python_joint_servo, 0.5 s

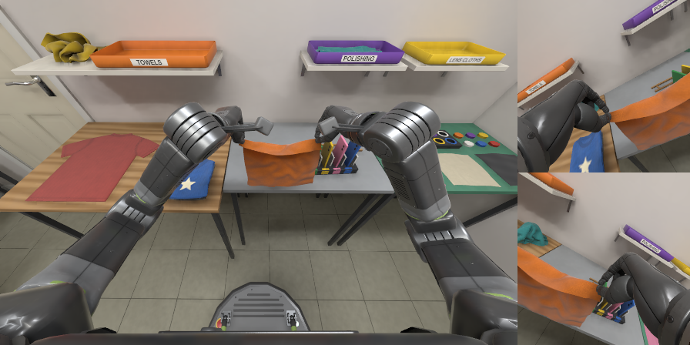R joints 47 34 -24 132 31 -97 46, 478 -168 304, 37 17 -91, 93 1 38, 0, tips 15 39 124, 17 53 124, 7 45 67, -10 42 60, -22 41 54. L joints 56 16 -41 127 14 -106 54, 477 47 303, 37 -17 -91, -93 -1 -37, 0, tips 16 -38 123, 17 -53 124, 6 -45 63, -10 -43 56, -22 -42 51. Torso joints 296. Base. Head 0 47. Camera 90 -1 603, 65 0 -76, 0 -100 0
right.servo_j([0.827, 0.599, -0.410, 2.310, 0.534, -1.690, 0.809])
right.gripper.move(0.000)
right.move_thumb(0.015, 0.039, 0.124)
right.move_index(0.017, 0.053, 0.124)
right.move_middle(0.007, 0.045, 0.067)
right.move_ring(-0.010, 0.042, 0.060)
right.move_little(-0.022, 0.041, 0.054)
left.servo_j([0.975, 0.279, -0.715, 2.218, 0.249, -1.855, 0.949])
left.gripper.move(0.000)
left.move_thumb(0.016, -0.038, 0.123)
left.move_index(0.017, -0.053, 0.124)
left.move_middle(0.006, -0.045, 0.063)
left.move_ring(-0.010, -0.043, 0.056)
left.move_little(-0.022, -0.042, 0.051)
torso.move(0.296)
base.move(0.000, 0.000, 0.000)
head.move(-0.001, 0.822)

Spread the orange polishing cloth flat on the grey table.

right.servo_j([0.869, 0.565, -0.375, 2.337, 0.541, -1.759, 0.792])
right.move_thumb(0.016, 0.041, 0.123)
right.move_index(0.017, 0.051, 0.124)
right.move_little(-0.021, 0.041, 0.053)
left.servo_j([0.966, 0.190, -0.640, 2.246, 0.185, -1.932, 0.848])
left.move_thumb(0.016, -0.047, 0.120)
left.move_index(0.018, -0.045, 0.121)
left.move_ring(-0.010, -0.042, 0.056)
torso.move(0.261)
